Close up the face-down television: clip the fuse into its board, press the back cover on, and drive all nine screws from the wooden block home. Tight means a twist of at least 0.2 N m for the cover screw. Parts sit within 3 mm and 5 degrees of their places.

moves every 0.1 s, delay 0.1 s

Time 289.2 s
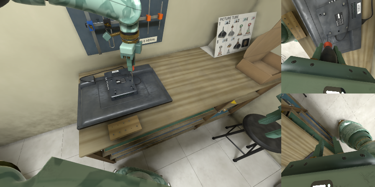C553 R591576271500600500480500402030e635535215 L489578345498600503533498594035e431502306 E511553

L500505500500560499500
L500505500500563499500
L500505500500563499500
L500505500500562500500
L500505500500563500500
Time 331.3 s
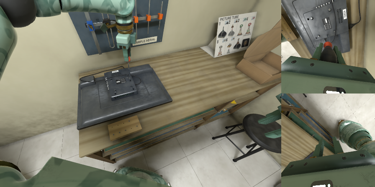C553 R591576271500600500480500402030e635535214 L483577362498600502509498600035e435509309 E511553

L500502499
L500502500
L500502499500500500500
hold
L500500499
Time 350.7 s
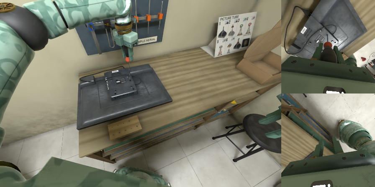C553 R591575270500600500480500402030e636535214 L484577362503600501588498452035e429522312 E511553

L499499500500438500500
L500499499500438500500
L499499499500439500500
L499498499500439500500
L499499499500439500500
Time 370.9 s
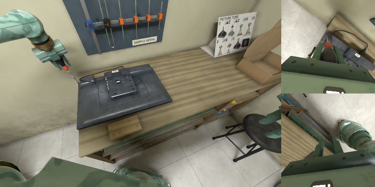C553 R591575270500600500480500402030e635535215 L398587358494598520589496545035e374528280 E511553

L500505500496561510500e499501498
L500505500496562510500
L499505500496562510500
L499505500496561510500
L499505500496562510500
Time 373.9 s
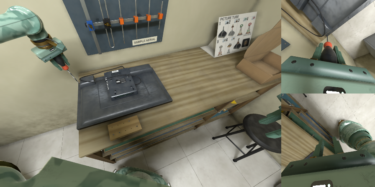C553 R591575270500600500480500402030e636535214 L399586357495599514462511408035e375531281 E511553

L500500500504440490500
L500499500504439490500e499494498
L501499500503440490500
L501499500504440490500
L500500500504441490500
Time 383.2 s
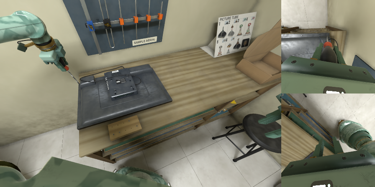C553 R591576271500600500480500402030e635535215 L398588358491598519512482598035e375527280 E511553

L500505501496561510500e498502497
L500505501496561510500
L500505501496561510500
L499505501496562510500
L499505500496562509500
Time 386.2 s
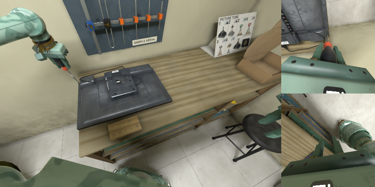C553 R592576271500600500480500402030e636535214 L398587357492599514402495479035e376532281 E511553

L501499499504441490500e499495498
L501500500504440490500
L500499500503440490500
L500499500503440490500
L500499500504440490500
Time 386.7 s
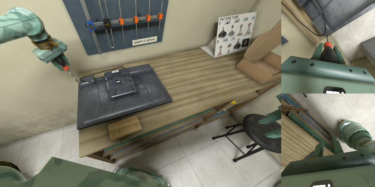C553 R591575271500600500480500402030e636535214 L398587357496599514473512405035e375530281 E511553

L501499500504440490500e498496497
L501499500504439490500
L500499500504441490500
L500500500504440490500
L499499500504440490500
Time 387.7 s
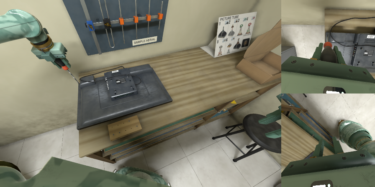C553 R592575271500600500480500402030e636535214 L399587357495598520594498535035e374528279 E511553

L499499500504441490500
L500499500504441490500
L499499499504440490500
L499499499505439490500e502493503
L500499499504444491500
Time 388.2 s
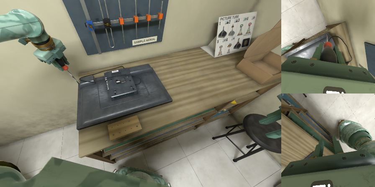C553 R591575270500600500480500402030e636535214 L398586357491598519512482598035e375525280 E511553

L500500499503464494500
L500501499
L499502500
L500502500500500500500
hold
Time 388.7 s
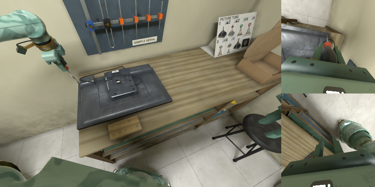C553 R592576271500600500480500402030e636535214 L398587357490598518469479593035e376524281 E511553

hold
hold
L499499500
L499497500
L500497499
L500499498
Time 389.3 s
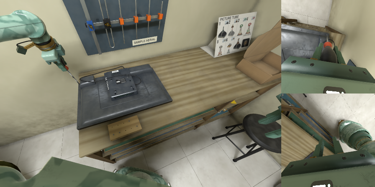C553 R592576271500600500480500402030e636535214 L398587357490598518469479593035e376524280 E511553

L500501499
L500503500
hold
hold
L500502500
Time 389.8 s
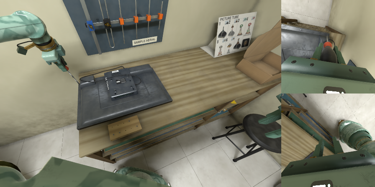C553 R591576271500600500480500402030e636535214 L398588357490598518469479593035e376525281 E511553

L499504501500504500500
L499505501498524504500
L500505501497546508500
L500505501496558510500
L499505501496560510500e497504497
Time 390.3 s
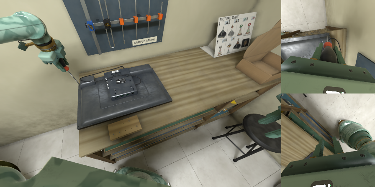C553 R591576271500600500480500402030e635535215 L398588358491598520522483596035e375526280 E511553

L499505501496561510500
L499505501496561510500
L500505501496561510500
L500505501496561510500
L500505501496561510500
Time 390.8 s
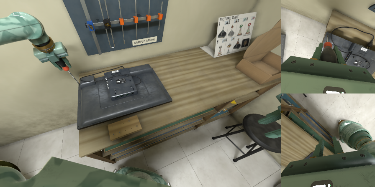C553 R591576271500600500480500402030e635536215 L399588358495598520597500525035e374529280 E511553

L499505501496561510500e500503501
L500505500496562510500e501501502
L500505500496562510500e501503502
L499505500496562510500e501503502
L499505500496562509500e501505502
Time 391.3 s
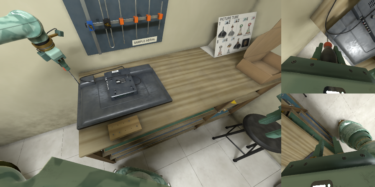C553 R591575271500600500480500402030e635535215 L399588357497599517566515426035e375529280 E511553

L499505500496561509500e501505502
L499505500496562510500e502502503
L499505500496561510500
L499505500496561510500
L499505500496562510500
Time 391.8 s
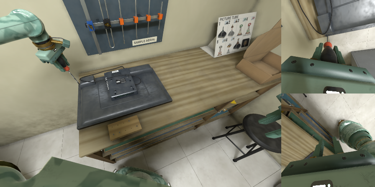C553 R591576271500600500480500402030e635535215 L398588357495599513463511408035e376530282 E511553

L499505500496561510500
L499505500496561509500
L498505501496562510500e500501500
L498505501496562510500
L499505501496561510500
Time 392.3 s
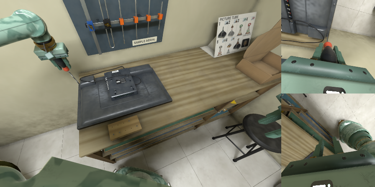C553 R591576271500600500480500402030e635536215 L398588357491599514401493490035e376532283 E511553

L499505501496561510500
L499504501496558509500
L499500500497538506500
L500496499499512502500
L500495499501480496500
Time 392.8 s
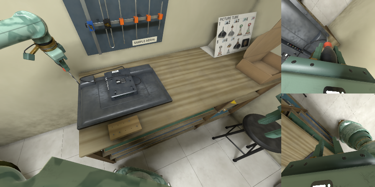C553 R592576271500600500480500402030e636535214 L398588357490598516422482559035e375533281 E511553

L500496499503455492500
L500499499504443490500e501494501
L501500499504440490500
L501499499504440490500
L501499499504440490500
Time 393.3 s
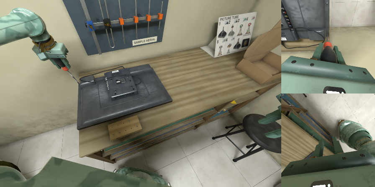C553 R592576271500600500480500402030e636535214 L398587357493599513405497470035e376532282 E511553

L501499499504440490500
L501500500504440490500e499495498
L501499500504440490500
L501499500504441490500
L500499500503441490500
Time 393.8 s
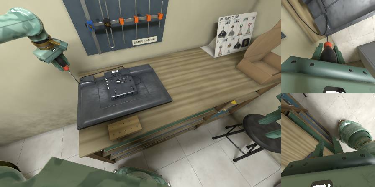C553 R591575271500600500480500402030e636535214 L399587357497599515484514402035e375530281 E511553

L500499500503441490500
L500499500504439490500
L500499500504440490500e498495497
L500499500504440490500
L500499501504441490500
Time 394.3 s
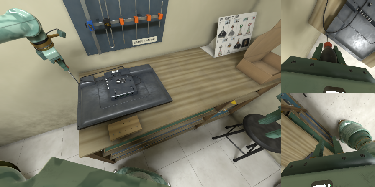C553 R591575270500600500480500402030e636535214 L399587357498598518580513442035e374528279 E511553

L500500500504440490500
L500499500504439490500
L499499500504440490500e500495500
L499499500504441490500
L499499500504440490500
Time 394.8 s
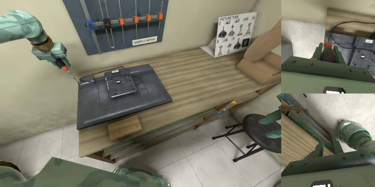C553 R591575270500600500480500402030e636535214 L398587357494598521589496545035e374527279 E511553

L499499499504440490500
L499499499505440490500e501494501
L499499499505440490500
L500499499504441490500
L500500499503445491500
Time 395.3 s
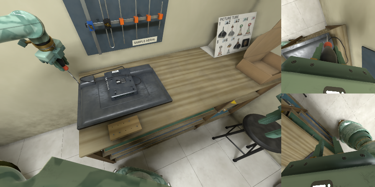C553 R592576271500600500480500402030e636535214 L398587357491598519502481598035e375525280 E511553

L500500499502463494500
L500500499
L500501499
L500502500
L500502500
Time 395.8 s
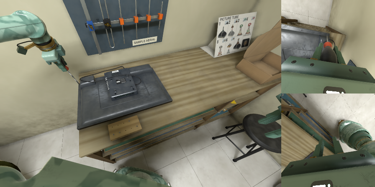C553 R592576271500600500480500402030e636535214 L398588357490598518469480593035e376525281 E511553

hold
hold
L499502500500499500500
L499504500500503500500
L499505501499523504500
L500505501497544507500e498501499
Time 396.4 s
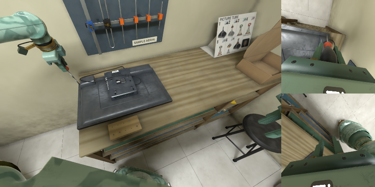C553 R591576271500600500480500402030e635536215 L398588358490598518473479594035e376525281 E511553

L500505502496555509500
L500505501496557509500
L499505501496558509500
L499505501497558509500
L500505501496558509500
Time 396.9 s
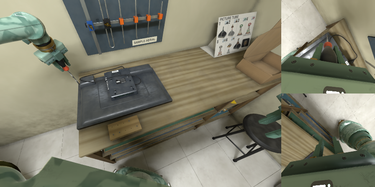C553 R591575271500600500480500402030e635535215 L398588358493598520565489575035e375527280 E511553

L500505501497558509500
L500505501497557509500e499502499
L500505501497558509500
L500505501496559509500
L500505500496559509500
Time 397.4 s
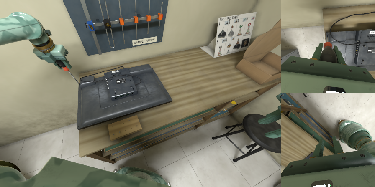C553 R592576271500600500480500402030e635536215 L399588358496598519598507483035e375529280 E511553

L500505500497557509500
L500505500497557509500
L499505500496558509500e501501501
L499505500496558509500
L499505500496558509500
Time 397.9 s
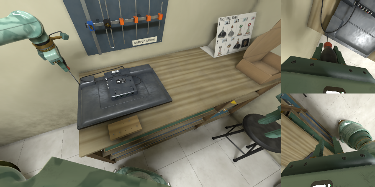C553 R591576271500600500480500402030e635536215 L399588357497599516535516408035e375530281 E511553

L499505500496558509500
L499506500496559509500
L499506500496558509500
L499506500496558509500e501503502
L498506501496559509500e501501502
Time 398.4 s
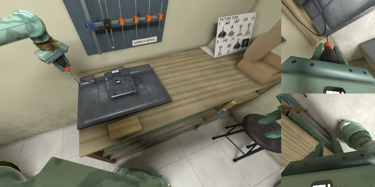C553 R591576271500600500480500402030e635536215 L398589357494599513438507422035e376532283 E511553

L498506501496559509500e500502500
L498506501496555509500
L499506500498537505500
L499506500499516502500
hold
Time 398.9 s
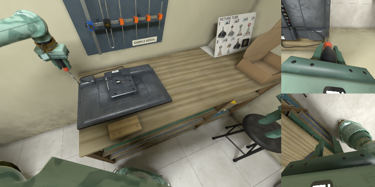C553 R591576271500600500480500402030e635535215 L398588357491599514401492491035e376532282 E511553

hold
L500485498
L502467494500498499500
L508465484500479496500
L513478474500459493500
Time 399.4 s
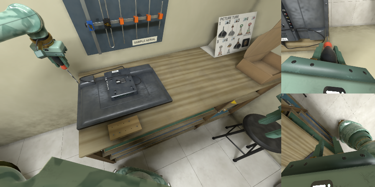C553 R592575270500600500480500402030e636535214 L399580355492599513401493488035e375529280 E511553

L515490469499448491500
L515494467499445491500
L516496466499445492500e490497484
L516496466498445492500e491498484
Re501499500 L517497466498445492500e492500484
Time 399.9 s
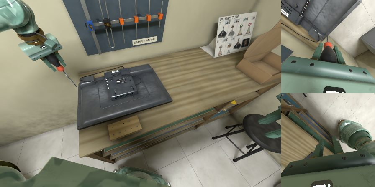C553 R592576271500600500480500402030e636535214 L407576339497600508450506413035e370529272 E511553

L516498466498445493500
L516498466498445494500
L516497466497445495500
L516497466496445496500
L516498467496444496500
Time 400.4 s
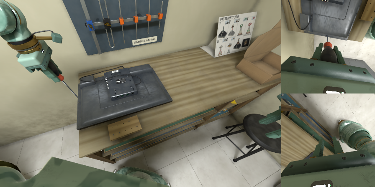C553 R591575270500600500480500402030e636535214 L415575321502600505545503411035e366531264 E511553

L516498467497444497500
L514498468497448498500
L509498479497466499500
L504499492
hold
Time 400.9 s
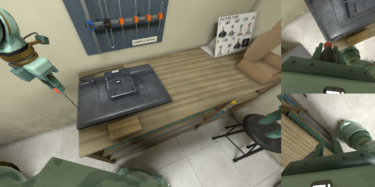C553 R591575270500600500480500402030e636535214 L421574308503600503595498470035e365533260 E511553

hold
hold
B501495504
B504487512
B507478521
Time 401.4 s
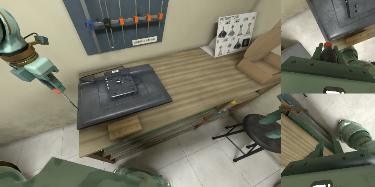C553 R592575270500600500480500402030e637535215 L421574308504600502595497470035e366533260 E511553

B510469529
B512460537
B515453544
B518446550
B520441554
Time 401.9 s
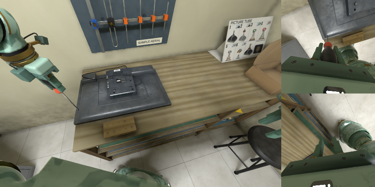C553 R592575271500600500480500402030e639535217 L421574308504600502595497470035e367533258 E511553

B521437559
B522434562
B523431564
B524431564
B523433563
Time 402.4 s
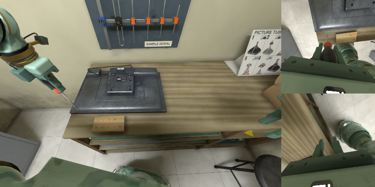C553 R591575270500600500480500402030e639535218 L421574308503600502595497470035e367533258 E511553

B522435561
B520439557
B519444552
B517450547
L499500500 B514457540
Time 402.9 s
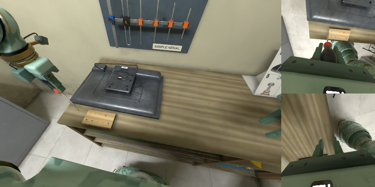C553 R591575271500600500480500402030e637535217 L421574308503600502595498470035e366533259 E511553

B511464533
B508472525
B505482516
B502491508
hold
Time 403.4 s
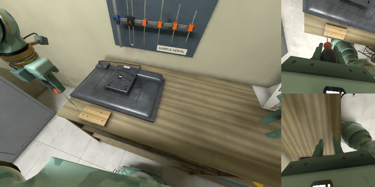C553 R591575270500600500480500402030e635535214 L421574308503600502595498470035e364533260 E511553

hold
hold
hold
hold
hold
